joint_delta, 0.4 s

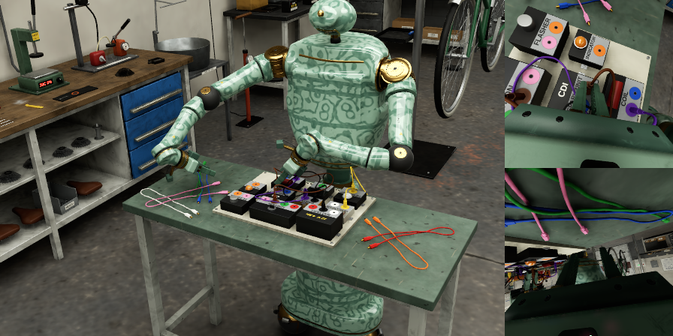R joints 74 37 -100 40 -118 147 148, 402 -350 929, -74 35 -58, -43 -90 -1, 40. L joints 49 23 -73 111 75 -75 15, 364 -63 936, 7 -60 -80, -99 -12 0, 10. Torso joints 395. Base. Camera 1938 888 1877, -75 -51 -43, -54 84 -5

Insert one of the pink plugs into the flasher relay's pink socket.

R495502506509500491508500 L498501500500499501499490
